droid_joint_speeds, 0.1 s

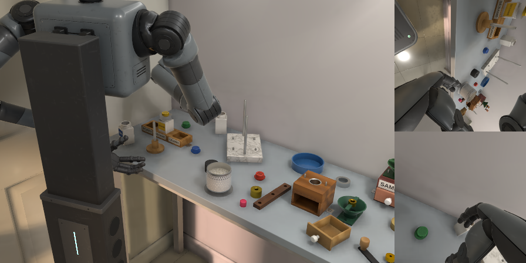R joints 20 18 -45 97 -10 -95 85, 544 -108 149, -1 1 -100, 79 -61 -1, 72, tips 17 2 124, 28 91 125, 6 91 124, -13 40 66. L joints -57 30 -41 123 95 -31 42, 100 -68 143, 20 -91 35, -35 27 90, 96, tips 17 13 122, 29 -106 123, 6 -107 125, -18 -107 121. Torso joints 867. Base. Camera -967 -680 818, 84 30 -45, 34 -94 0

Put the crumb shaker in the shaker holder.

[0.29, -0.18, 0.55, -0.76, 0.04, -0.28, 0.66, 0.25, 0.000, 0.000, 0.000, 0.000, 0.000, 0.000, 0.000, 0.000, 0.000, 0.000, 0.000, 0.000, 0.01, -0.01, -0.01, -0.01, -0.02, 0.01, 0.02, 0.00, 0.000, 0.000, 0.000, 0.000, 0.000, 0.000, 0.000, 0.000, 0.000, 0.000, 0.000, 0.000, 0.001, 0.000, 0.000, 0.00]
